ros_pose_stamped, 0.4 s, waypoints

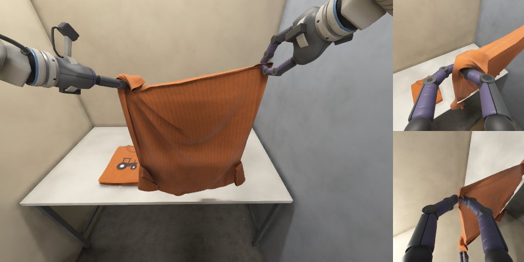R 510 -206 1527, 80 20 -56, -57 0 -82, 0, tips 0 -7 147, 0 8 148. L 509 175 1478, 78 -45 -43, -50 -87 0, 0, tips 0 7 147, 0 -10 148. Base. Head -3 35. Camera 103 -4 1609, 81 -4 -58, -5 -100 0
right_pose: {position: {x: 0.5097, y: -0.2059, z: 1.5269}, orientation: {x: -0.657, y: 0.590, z: -0.262, w: 0.389}}
right_gripper: {position: 0.0000}
right_thumb: {thumb_x: 0.0000, thumb_y: -0.0065, thumb_z: 0.1466}
right_index: {index_x: 0.0000, index_y: 0.0076, index_z: 0.1476}
left_pose: {position: {x: 0.5092, y: 0.1754, z: 1.4781}, orientation: {x: 0.817, y: -0.218, z: 0.516, w: 0.138}}
left_gripper: {position: 0.0000}
left_thumb: {thumb_x: 0.0000, thumb_y: 0.0069, thumb_z: 0.1470}
left_index: {index_x: 0.0000, index_y: -0.0097, index_z: 0.1479}
base: {forward: 0.0000, left: 0.0000, turn_left: 0.000}
head: {pan: -0.052, tilt: 0.619}

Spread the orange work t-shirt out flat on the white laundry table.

right_pose: {position: {x: 0.5093, y: -0.2060, z: 1.5273}, orientation: {x: -0.656, y: 0.589, z: -0.264, w: 0.391}}
right_thumb: {thumb_x: 0.0000, thumb_y: 0.0293, thumb_z: 0.1203}
right_index: {index_x: 0.0000, index_y: -0.0414, index_z: 0.1052}
left_pose: {position: {x: 0.5087, y: 0.1756, z: 1.4786}, orientation: {x: 0.815, y: -0.218, z: 0.519, w: 0.136}}
left_thumb: {thumb_x: 0.0000, thumb_y: -0.0295, thumb_z: 0.1212}
left_index: {index_x: 0.0000, index_y: 0.0404, index_z: 0.1060}
base: {forward: -0.0006, left: 0.0000, turn_left: 0.000}
head: {pan: -0.053, tilt: 0.618}
